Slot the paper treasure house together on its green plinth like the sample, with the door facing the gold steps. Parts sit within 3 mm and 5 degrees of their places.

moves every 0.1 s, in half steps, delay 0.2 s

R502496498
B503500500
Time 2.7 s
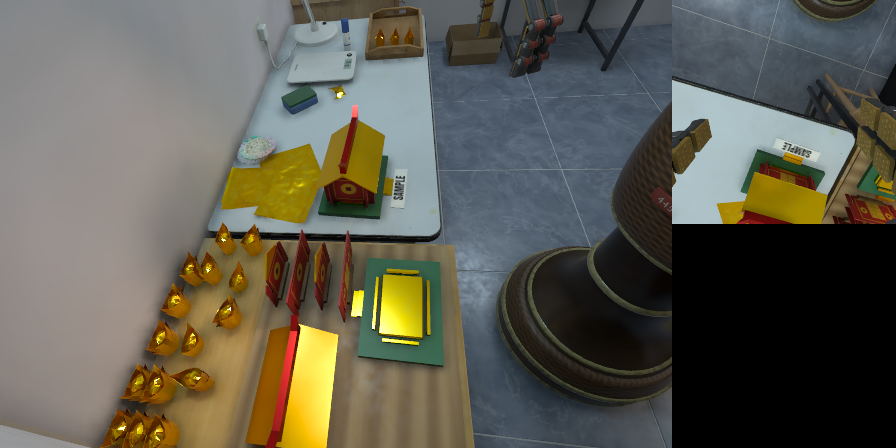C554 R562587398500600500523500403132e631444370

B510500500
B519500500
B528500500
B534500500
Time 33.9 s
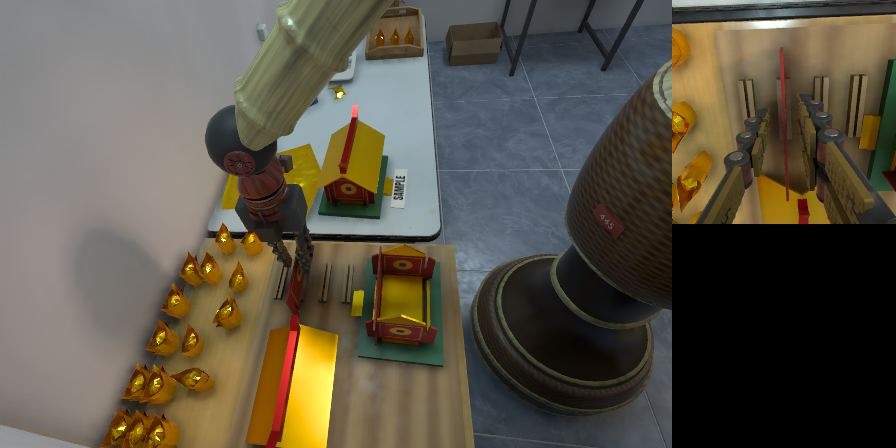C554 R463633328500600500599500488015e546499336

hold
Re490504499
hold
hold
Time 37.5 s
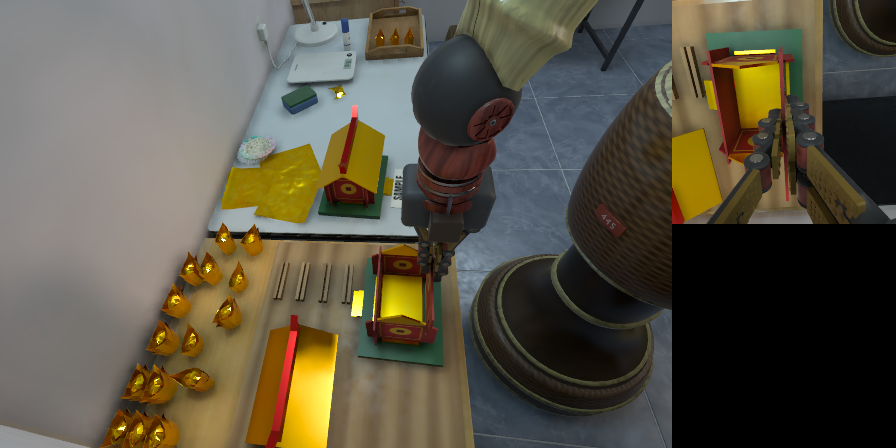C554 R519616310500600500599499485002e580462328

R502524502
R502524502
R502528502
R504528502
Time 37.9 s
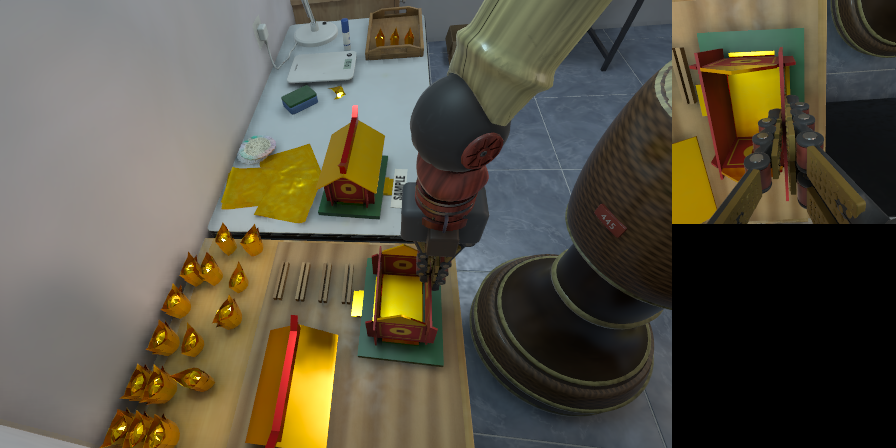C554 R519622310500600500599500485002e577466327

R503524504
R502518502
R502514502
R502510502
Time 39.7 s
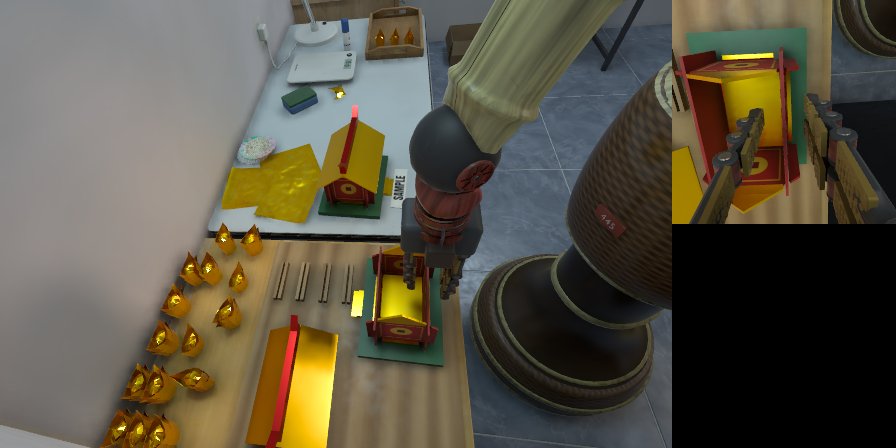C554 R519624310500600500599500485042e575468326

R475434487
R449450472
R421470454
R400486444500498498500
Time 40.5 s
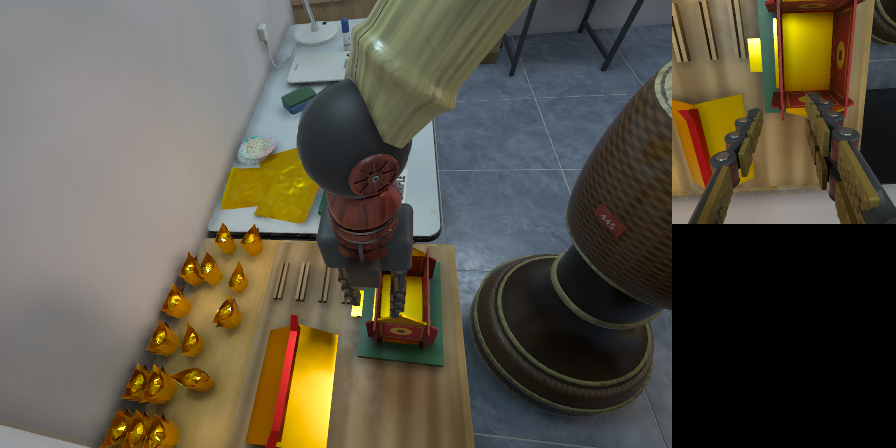C554 R491612294501600500599499486042e567474320

R398514442500498502500
R404520446
R423530457
R445534469498498504500
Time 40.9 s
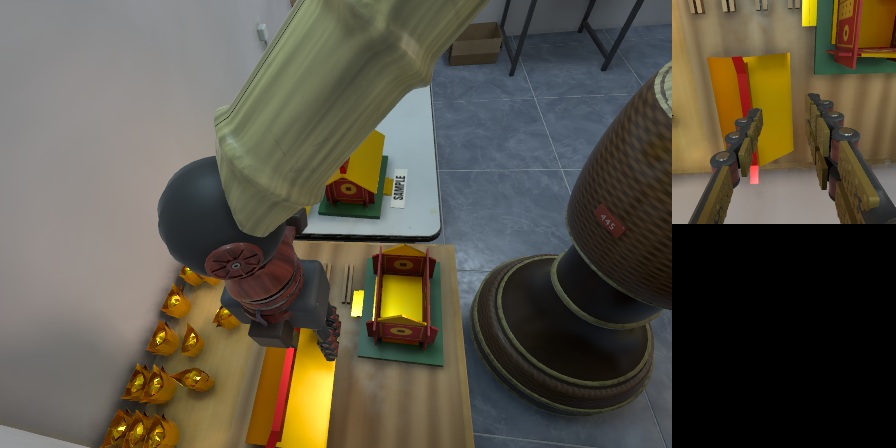C554 R469615282502600501599498487042e554492313

R470530482
R489520495
R498510502
hold
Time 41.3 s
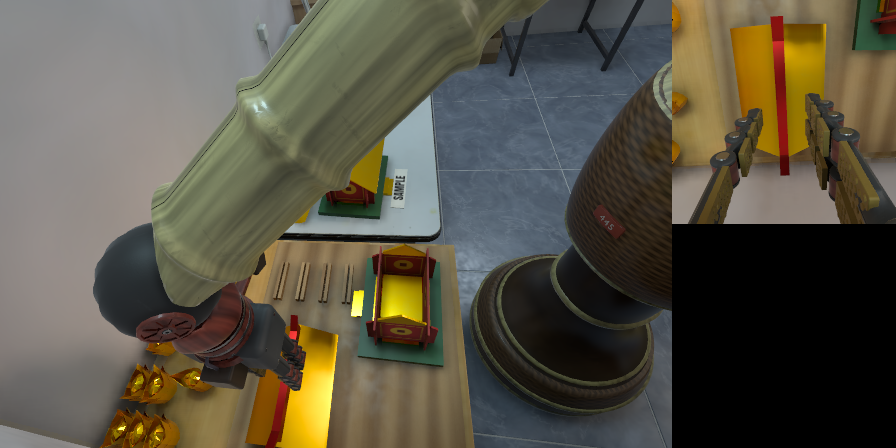C554 R461622277501600500599499488042e549503310

hold
R502496502
R502500502
R502516502
R504536502
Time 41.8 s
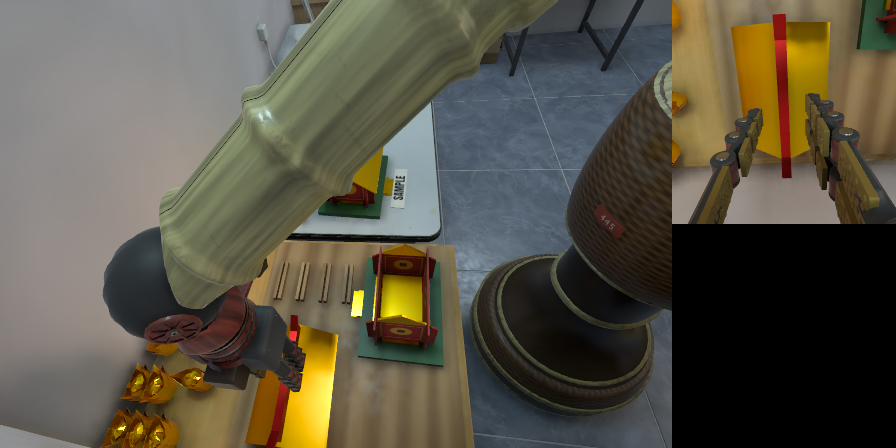C554 R461623277500600500599500488042e549504310

R504546502
R502542502498502502460
R502528502498502502460
R502514504500500502460
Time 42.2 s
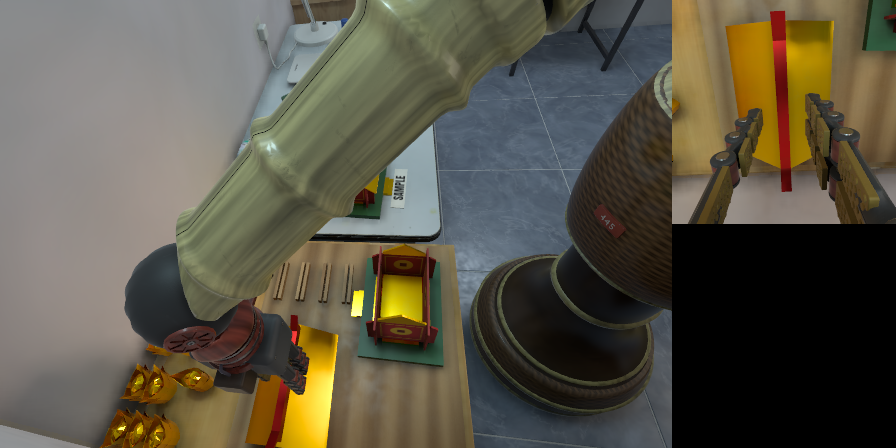C554 R461631277500600500599500488042e547509309

R502502502
hold
R502496502500500500461
hold
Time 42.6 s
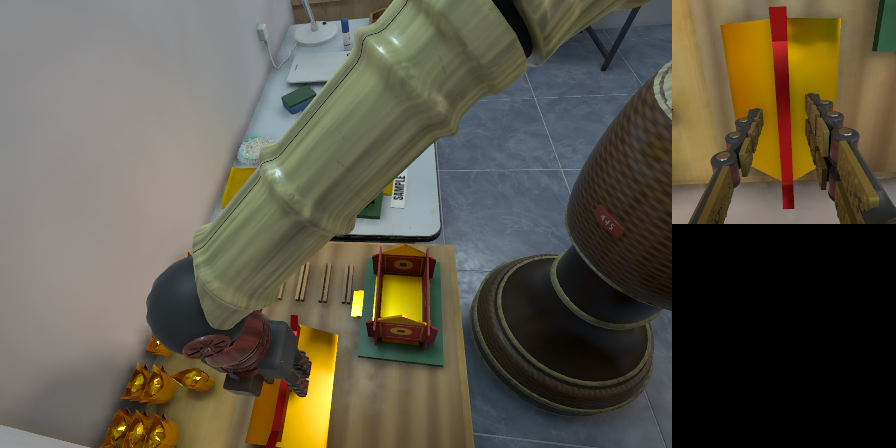C554 R461635277499600500599500488036e547510309

hold
hold
hold
R504480502
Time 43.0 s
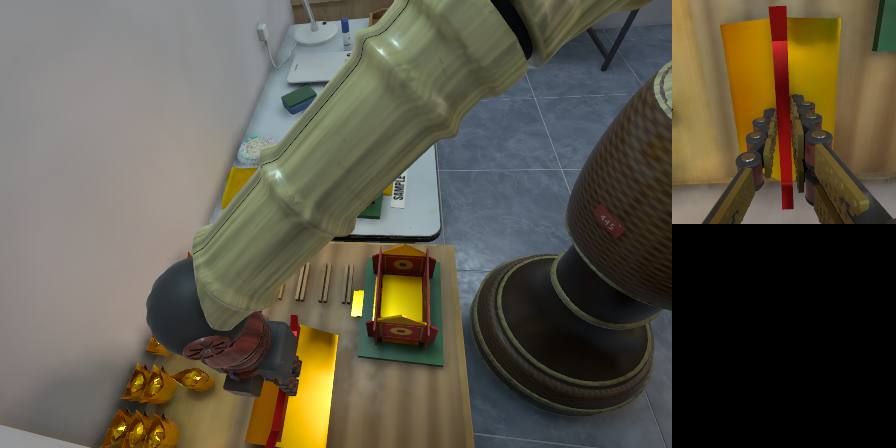C554 R461635277500600500599500488011e547511309

R504458502
R505422505
R513398510
R524382517
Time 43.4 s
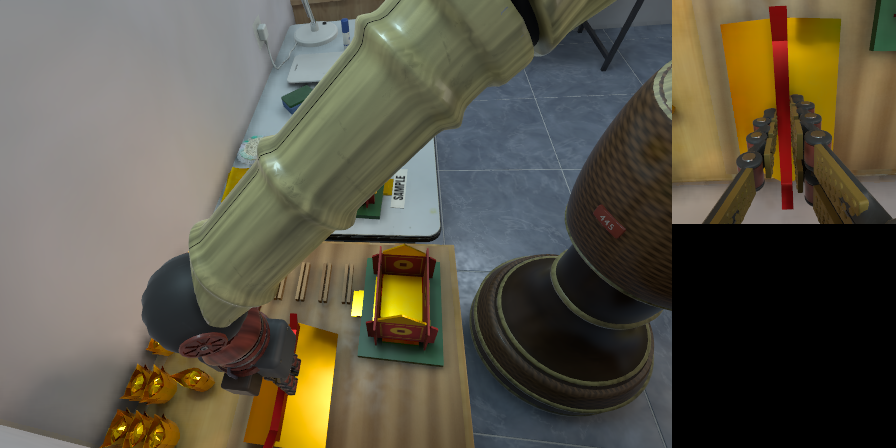C554 R461627278499600500599501488011e549505310

R539384527500502498500
R556398539
R570416551
R587442561
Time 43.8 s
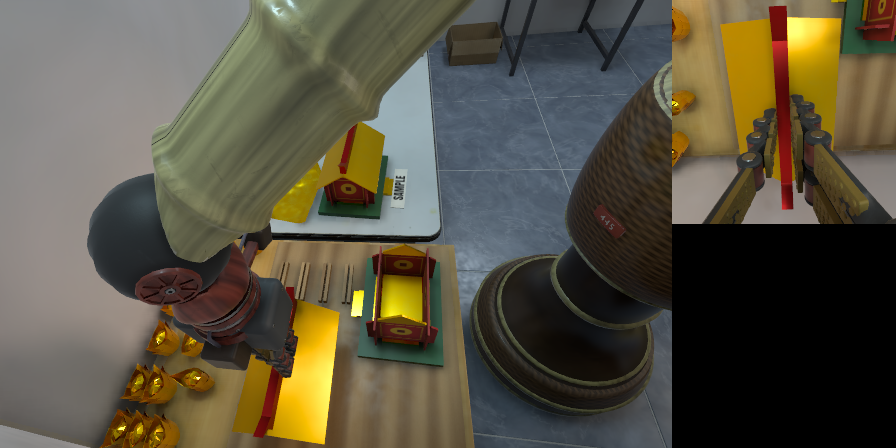C554 R467607281499600499599501487011e558485315

R599464566500502496500
R604486571
R604502573502502498500
R601522568502502498500
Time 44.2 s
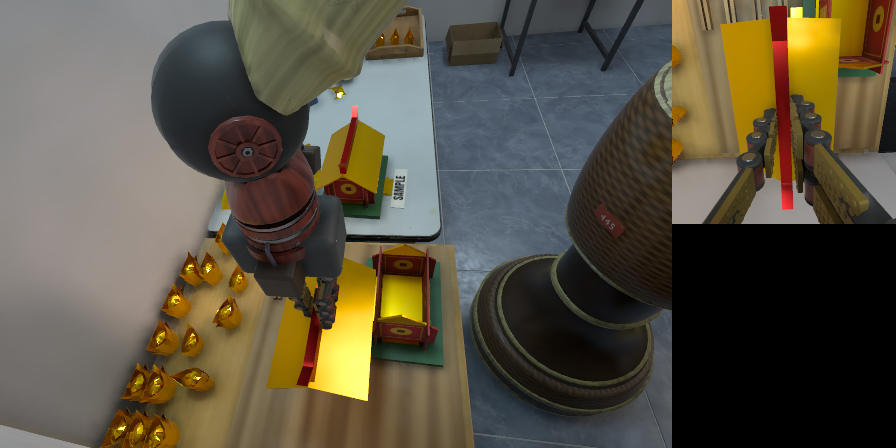C554 R488596295499600499599501486011e572467322

R591536561
R567550546
R541554531
R520544517
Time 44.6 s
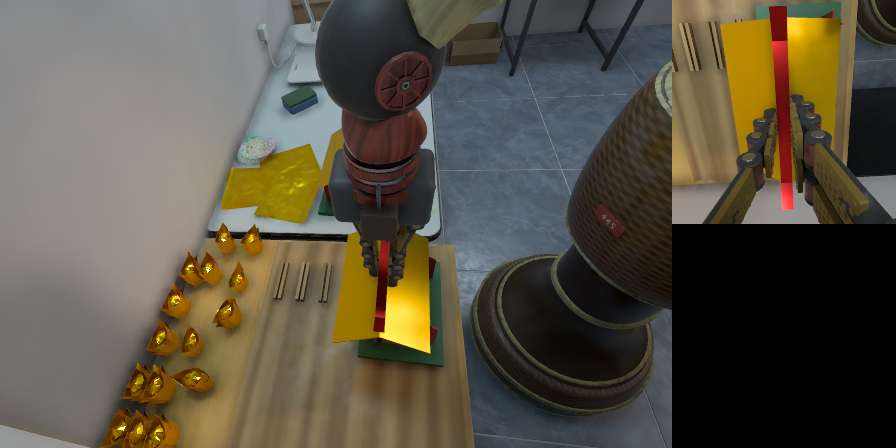C554 R506604307499600499599500485011e580461328

R509528507
R504510502
hold
hold
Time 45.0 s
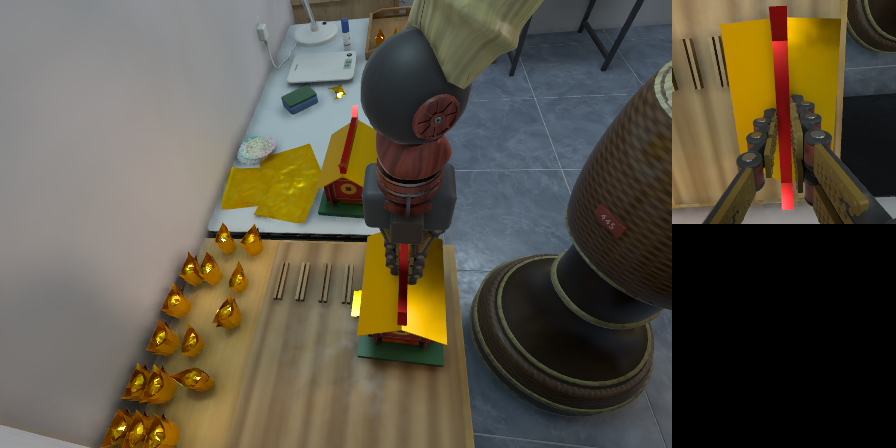C554 R509611308500600500599500485011e577464327

hold
hold
R502502502
R502504502
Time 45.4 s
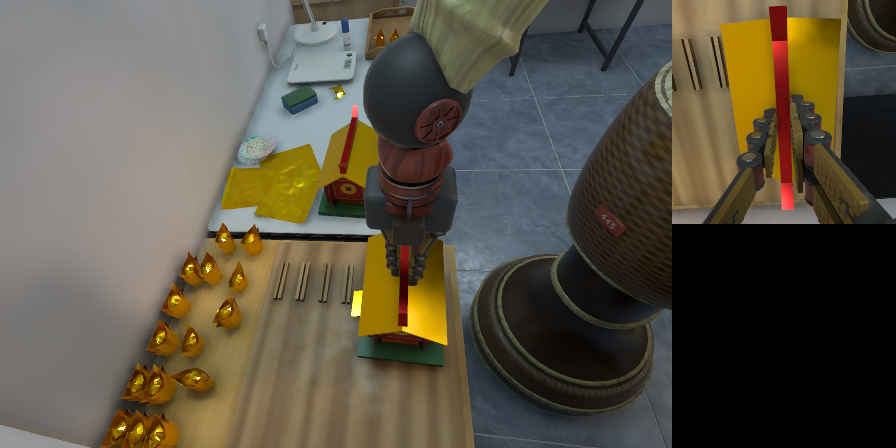C554 R509611308500600500599500485011e577464327

R502506502
R502506502
R503508504
R502506504
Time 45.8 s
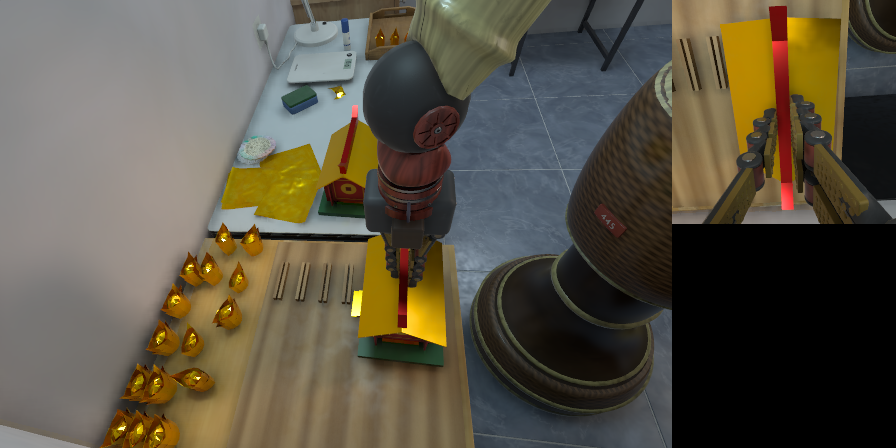C554 R509613308500600500599500485011e577465327

R502506502
R502506502
hold
hold
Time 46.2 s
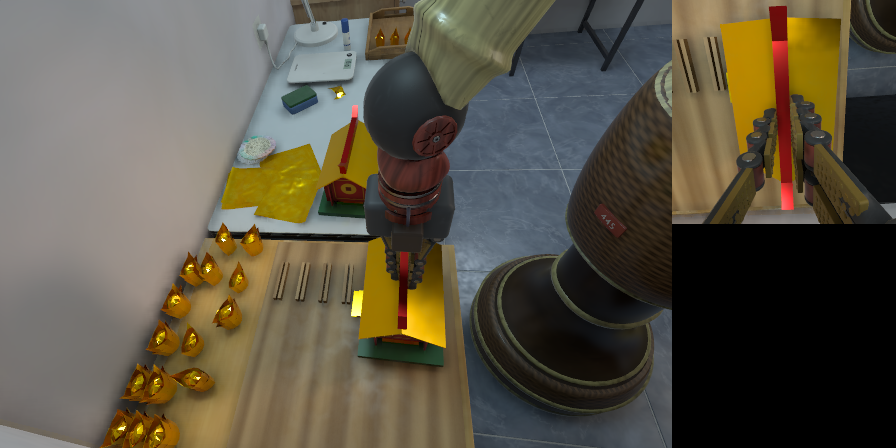C554 R509615308500600500599500485011e576466327

hold
R502496502500500500531
hold
R502494502
hold
R502494502
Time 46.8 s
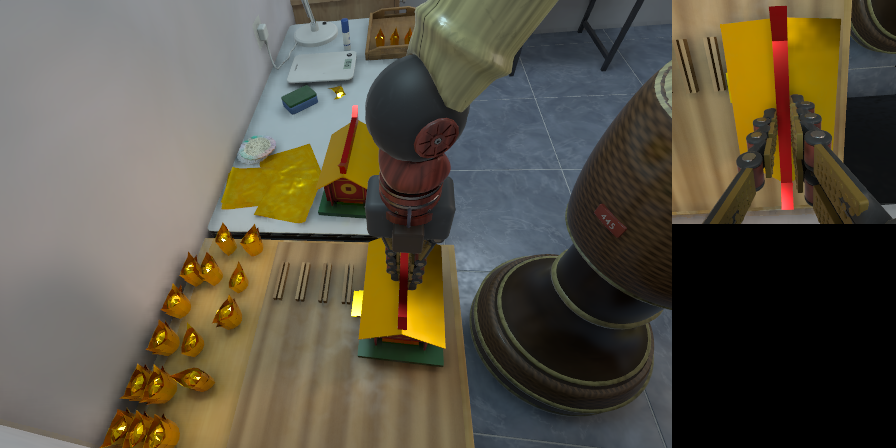C554 R509615308500600500599500485012e576466327

R502490502500500500540
R502476502500500500540
R502456502500500500540
R502426502500500500540
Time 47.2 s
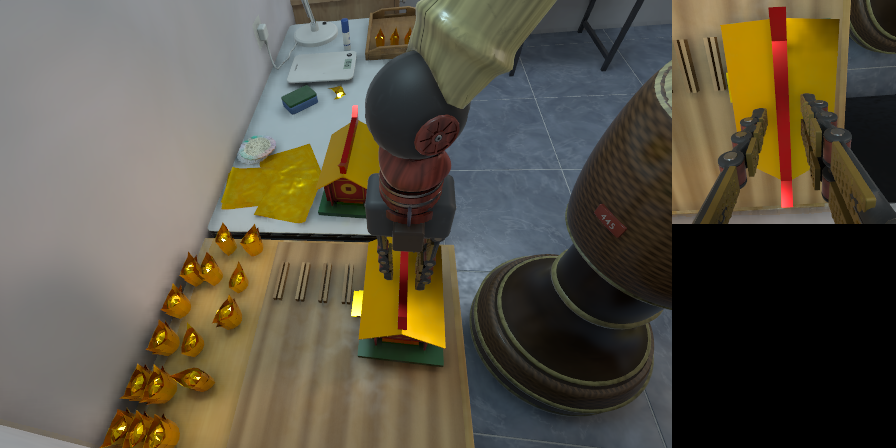C554 R509613308500600500599500485042e577465327

R506400503500500500539
R519398506
R539416513
R564444522
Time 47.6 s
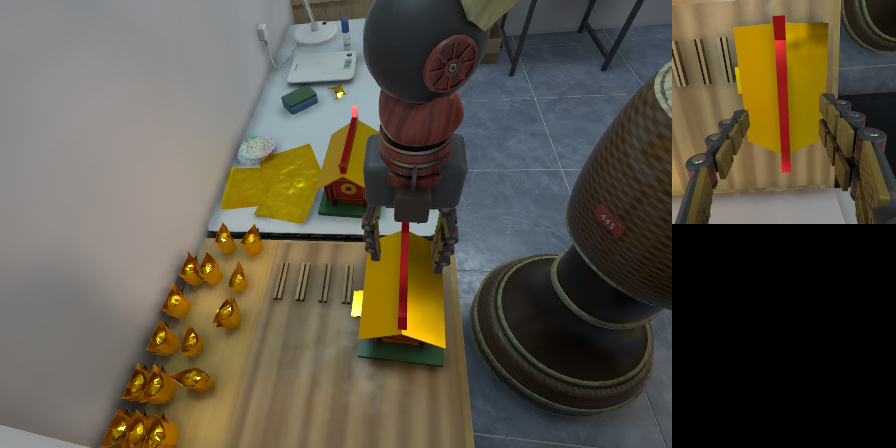C554 R511596309499600500599501485078e586455330

R585470528
R591494529
R578504523
R550514516
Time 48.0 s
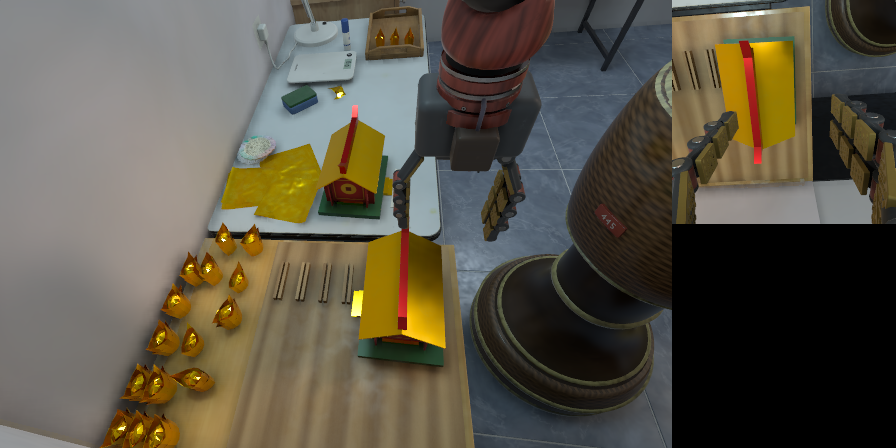C554 R528589314499600500599501485090e601447334

R525516509
R507510505
hold
Re483496494
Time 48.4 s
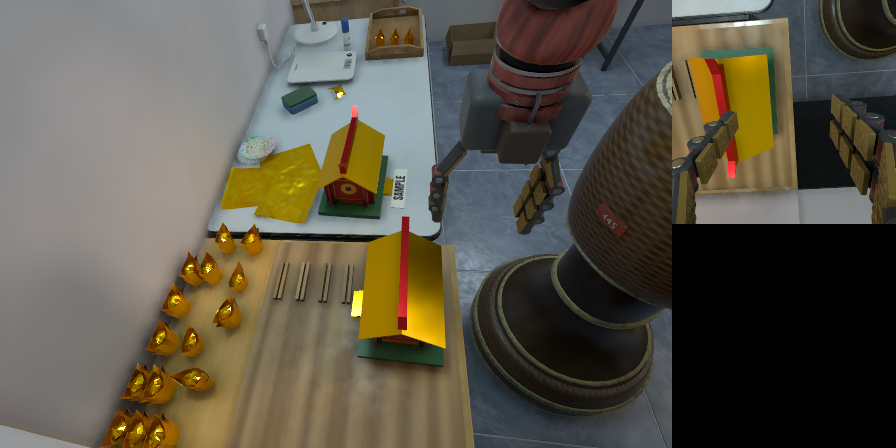C554 R533592315500600500599500485090e603446335

hold
hold
R502498502
hold
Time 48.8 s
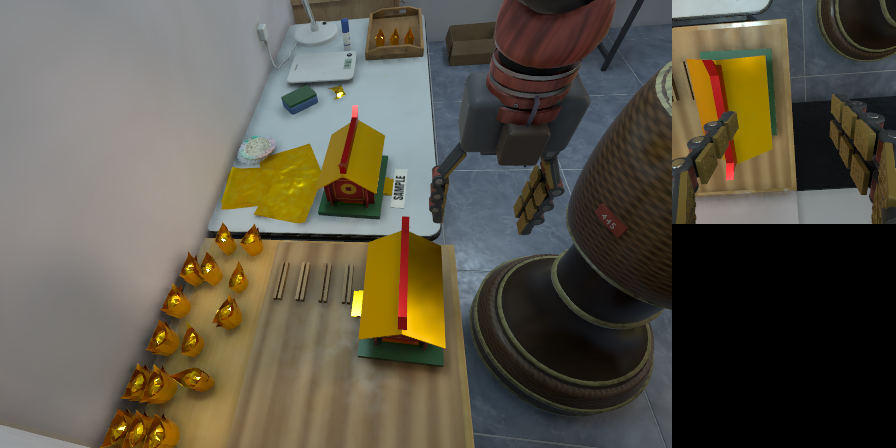C554 R533591315500600500599500485090e603446335

hold
hold
hold
hold
hold
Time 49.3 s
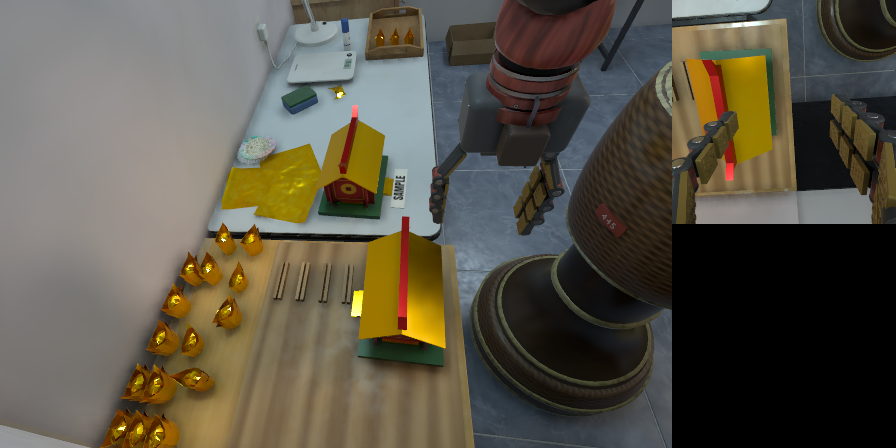C554 R533592315500600500599500485090e603446335

hold
hold
hold
hold
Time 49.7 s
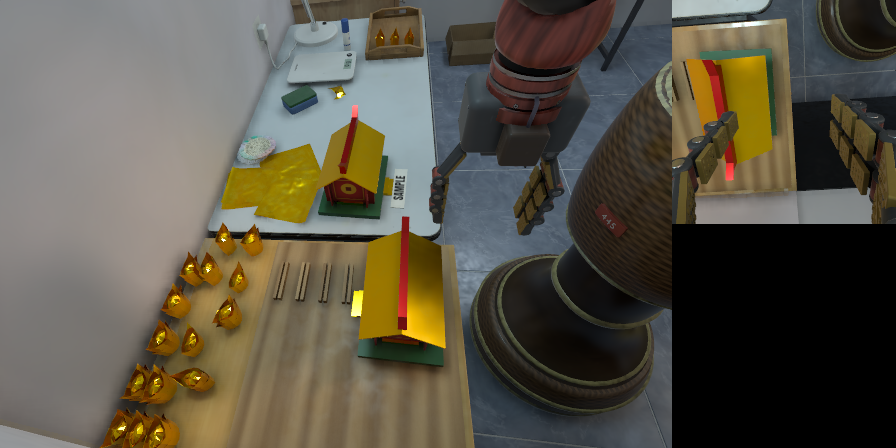C554 R533592315500600500599500485090e603446335

done
